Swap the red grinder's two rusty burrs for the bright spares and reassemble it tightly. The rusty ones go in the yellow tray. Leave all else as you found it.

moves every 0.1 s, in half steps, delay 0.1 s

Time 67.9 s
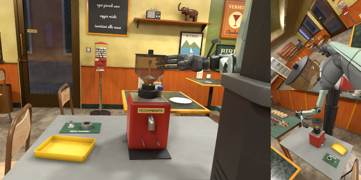C512 R538512458411511457456500590115t520472638i527640640m505641640r484642636e578513373

R440506472497500505500
R449500473
R459500478
R467500484
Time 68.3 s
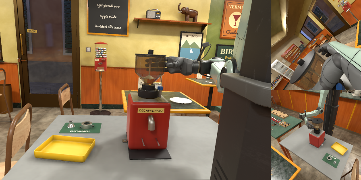C512 R526513452410509457456500590115t520472638i527640640m505641640r484642636e574515366

R475500487t500501502i500497502m500498502r500498501
R485498494t500505504i500494504m500495504r500495504
Rt500508506i500491506m500491506r500491506
Rt500511506i500489506m500489506r500489507
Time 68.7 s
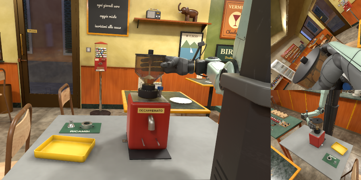C512 R523513450410509457456500590115t519476642i527635643m505636644r484637639e573516363

Rt500509505i500489506m500489506r500489506
Rt500503502i500495503m500489504r500489504
Rt501498498i500498501m500501500r500495502
R499502498t502511503i499493502m500502498r500501500
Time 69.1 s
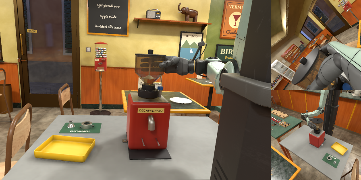C512 R523513451410509457457500590115t518478644i528633646m505627649r484627645e573516364

Rt502518505i499490502m500502498r500499500
Rt501521506i498491502m500496500r500496501
Rm500496501r500498501
R499498498i499491502m500496501
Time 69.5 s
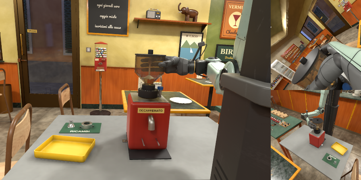C512 R523513450410509457457500590115t520483645i528629647m505628648r484628644e573516364

R498490501t499515504i499491503r500496501
R498478501m500495501r500494501
R500468500
R501464497r501496501
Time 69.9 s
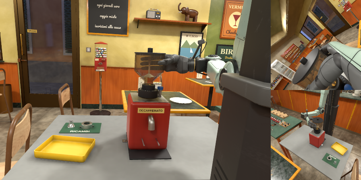C512 R523509450410509457456500590115t519483645i527629647m505628648r483628644e573516364

R502458499
R500456500
R500470500
hold
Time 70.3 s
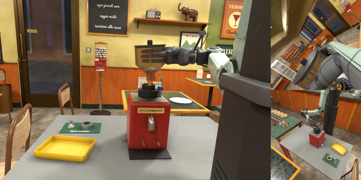C512 R523501450410509457457500590115t519483645i527629647m505628648r484628644e573515364

hold
hold
R516484505501512502500
R534474512500524500500
R548492517500526500500
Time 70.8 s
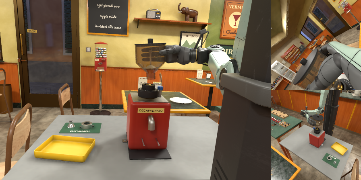C512 R525499452408509462462500593115t519483645i527629647m505628648r484628644e574516362

R556516523501524502500
R563530529501524502500
R566536533500524500500
R568538532498524501500
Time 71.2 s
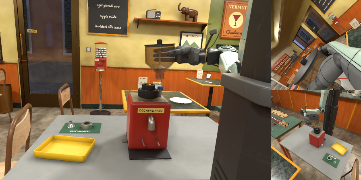C512 R536502457403509478478499598115t519483645i527629647m505628648r484628644e574516359

R567536530500524500500t500515503i501493502m501496501r500496501
R567536530500524500500
R568538532500524500500
R568538532499526498500
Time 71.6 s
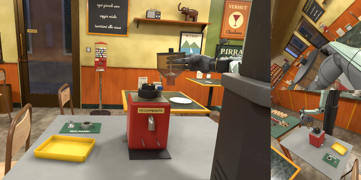C512 R553511466400508499499500600115t519485646i527630646m505629648r484629644e576516358

R568536532499526498500t499512503i500491503m501494501r500494502
R567536530500524500500
R565538531500524500500
R560546528500526500500
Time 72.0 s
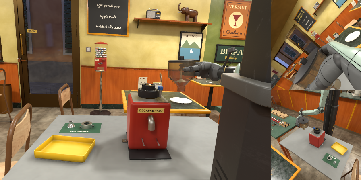C512 R568520473402508518518500598115t518483645i527629647m505628648r484628645e578516359

R550556523500524500500
R535562516499522498500
R522564509499518498500
R510570503500516500500
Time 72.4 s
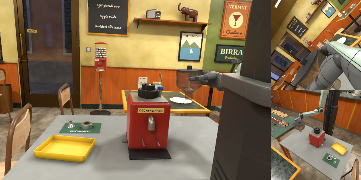C512 R578532479406509534534500594115t518483645i527629647m505628648r484628645e578516358

R504576501500516500500
R499582498498516501500i501493502m500496500r500494502
R499584498498514501500
R499586496499514498500
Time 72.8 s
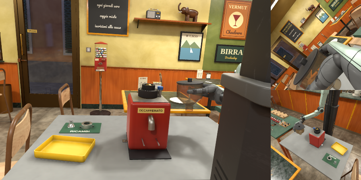C512 R580550479411508545545500589115t518483645i527629647m505628648r484628645e578516358

R499584498499514498500
R497580497500514500500
R499570498500512500500
R499554498
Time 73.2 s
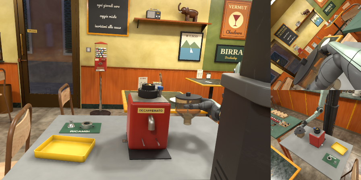C512 R579568479416508554554500584115t518483645i527628647m505628648r484628645e580515364

R500538500
R500526500
R500516500t501514503m500496501r500493502
R500510500
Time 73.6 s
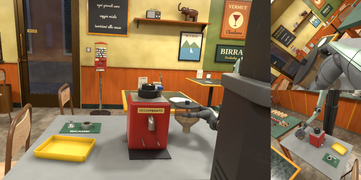C512 R580576479417508555555500583115t518483645i527628647m505628648r484628645e584513371

R498510501t500510503i500495502m500497501r500495501
Rt498502501i500497501m500498500r500498501
R497506499t496498499i499499500m500500499r499500500
Rr499501499
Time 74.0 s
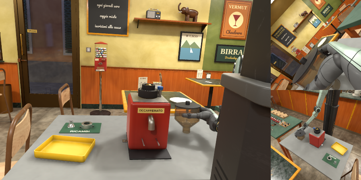C512 R580576480417508555555499583115t522481645i528629647m505628648r484628645e585512373

Rt496500499i499501499m500501499r500502499
Rt498500499i500501499m500502499r500502499
Rt498497498i500503498m500504498r500503498
Rt496493495i500507495m500507496r500508495
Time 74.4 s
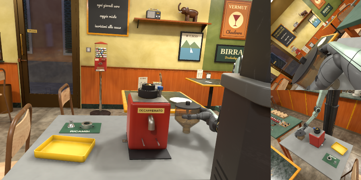C512 R580577479417508555555500584115t519480644i527631646m505630646r484630644e585512372

Rt505491494i500510494m500509494r500509494
Rt502494495r500509493
Rt501498498i500504498m500505497
Rt499500500r500503498
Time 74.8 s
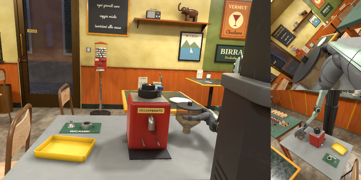C512 R580577479417508555555500584115t521472638i527639640m505639641r484638638e585512372

Rm500501500
hold
hold
hold
hold
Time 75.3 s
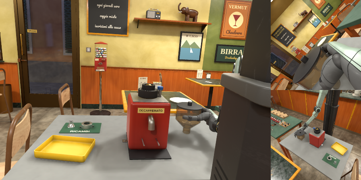C512 R580577479417508555555500584115t520472638i527640640m505641640r483642636e585512372

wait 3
R515498489
R533496478
R542496473
R542492473
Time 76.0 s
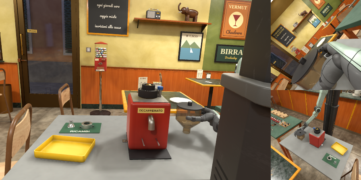C512 R585576475417508555555500583115t520472638i527640640m505641640r484642636e586513370

R547488469
R552480466
R557472462
R557466462
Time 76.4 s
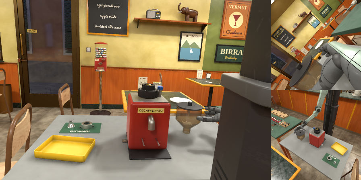C512 R597572468417509555555500583115t520472638i527640640m505641640r484642636e586514363

R536478475500500500500
R513492494
hold
hold
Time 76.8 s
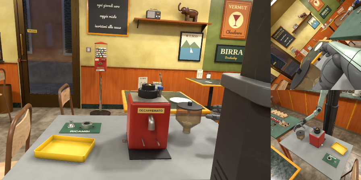C512 R602569465417509555555500583115t520472638i527640640m505641640r484642636e586515361

hold
hold
Ri500499501m500499500
Rt500503503i498496504m500479503r500490503
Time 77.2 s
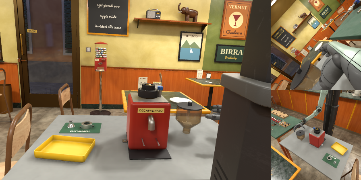C512 R601569465417509555555500583115t520472638i527640640m505641640r484642636e586515361

Rt501508506i495490507m500438491r500450502
Rt500513508i493487507m502421466r502415474
Rt503512506i494488505m503437450r503422445
Rt500508504m503471459r504458448
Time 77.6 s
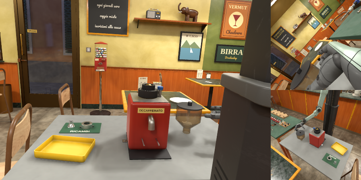C512 R601569465417509555555500583092t520483646i521628647m507561611r485558614e586515361

Rt499504501i499497501r502489472
Rm500498493r500498492
Rr500500493
R500496500
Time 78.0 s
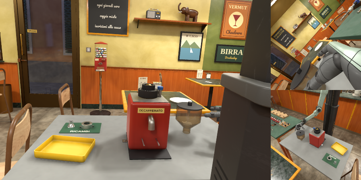C512 R601570465417509555555500583083t520487647i519625648m508552590r486548583e586515361

R500482500e500482500
R500466500e500464500
R500454500e497458499
R499454498e497460497
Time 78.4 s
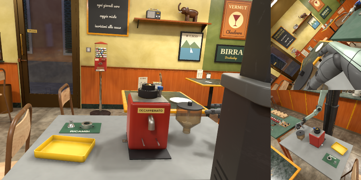C512 R601563465417509555555500583082t519487647i520625648m508552590r486549579e585509360

R500462500e503458501
R500476500e506466506
hold
hold
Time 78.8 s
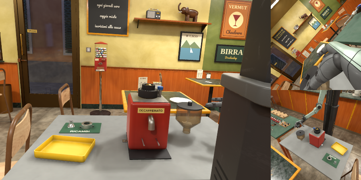C512 R601557465417509555555500583082t519487647i520625648m508552590r486549579e586502361

hold
R500500500
hold
R500494500499500496500t500504502i500492502
R498478501494498489500t500508502i500488502
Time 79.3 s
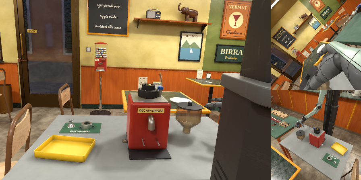C512 R601557465417509555555500583082t519487647i520625648m508552590r486549579e585503360

R496466501490496484500t500510501i500486501
R498460501490494482500t500510500i500488500
R497462499490494482500t500508500i500490500
R496462499487496481500t500505499i500490500
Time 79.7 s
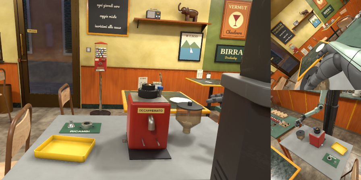C512 R601551465417523551552500585061t520500651i520608650m508552590r486549579e579504354

R483462499485494475500t500503498i500490500
R468462498486492471500t500506500i500489500
R458464493483492468500t500509500i500489500
R442468490481490462500t500511500i500489500
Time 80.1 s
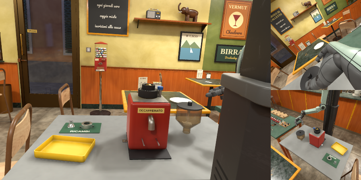C512 R596544464422544543548500588049t520506649i520595650m508552590r486549579e572505347

R428470488480488458500t500510500i500489500
R424474488480488458500t500510500i500495500
R425476490482490460500t500510500i500495500
R427480489485490461500t500511500
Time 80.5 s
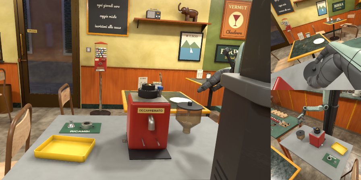C512 R583539461435570530542500591033t520516649i520585650m508552590r486549579e568505341

R433482489485490463500t500511500
R437484490486490465500t500502499i500495499
R438484491487492467500t500500499i500499500
R438484491489492468500t500501500
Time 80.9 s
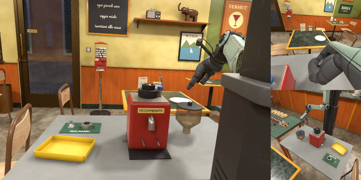C512 R569536458457588517535499594020t520528649i520582650m508552590r486549579e568505337

R435484490489490468500t500503500i500498500
R433484489487492468500t501509499i501492498m500500497r500500498
R428482488491494473500t500501500i500501500m500501500r500500501
R423482486493494479500t500501500m500500501r500500501
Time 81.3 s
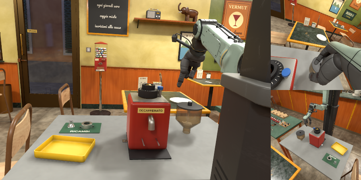C512 R554532455482598506530500595014t520532648i521577649m508552588r486549579e571505341

R418484483493494479500t499498501i499505501
R415482485492494477500
R434486486494494483500
R468492494
